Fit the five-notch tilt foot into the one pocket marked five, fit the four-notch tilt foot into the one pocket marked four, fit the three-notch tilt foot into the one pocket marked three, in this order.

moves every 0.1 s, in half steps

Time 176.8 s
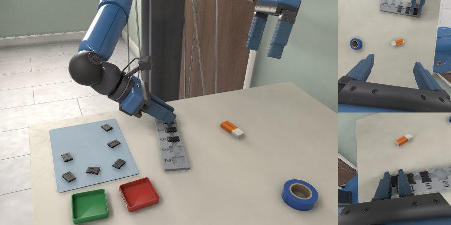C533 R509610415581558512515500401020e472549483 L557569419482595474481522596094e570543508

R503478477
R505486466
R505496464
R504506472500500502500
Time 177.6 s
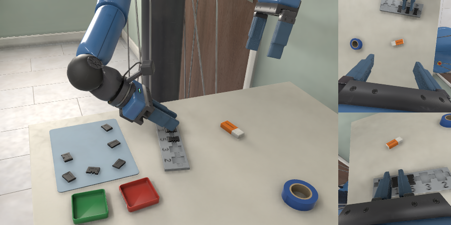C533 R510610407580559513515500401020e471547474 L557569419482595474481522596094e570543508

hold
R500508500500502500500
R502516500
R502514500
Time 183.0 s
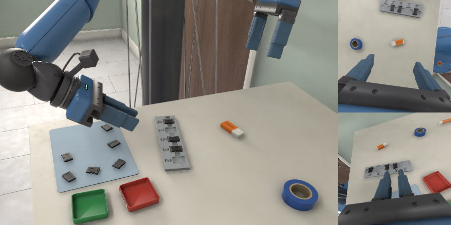C533 R488594385584552514516500401020e460535449 L557569419482595474481522596094e570543508

R475492497
hold
hold
R500500502
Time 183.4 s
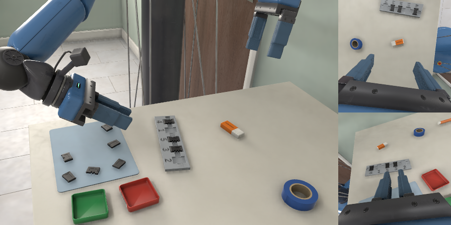C533 R486593385585551514516500401020e458534448 L557569419482595474481522596094e570543508

hold
hold
hold
hold
hold
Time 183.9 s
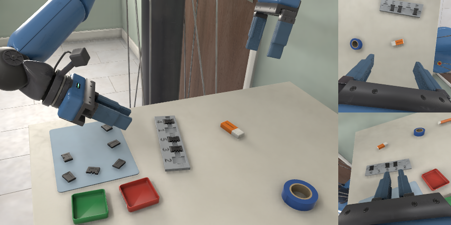C533 R486594385585551514516500401020e458534448 L557569419482595474481522596094e570543508

hold
hold
hold
hold
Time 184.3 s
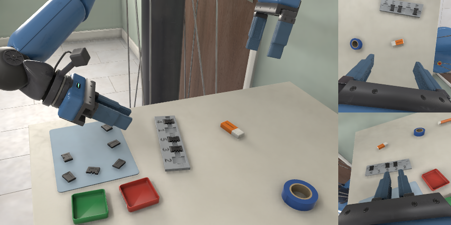C533 R486594385585551514516500401020e458534448 L557569419482595474481522596094e570543508

hold
hold
hold
hold
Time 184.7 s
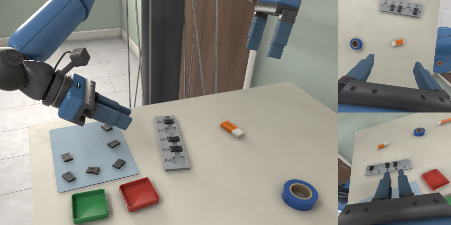C533 R486594385585551514516500401020e458534448 L557569419482595474481522596094e570543508

done
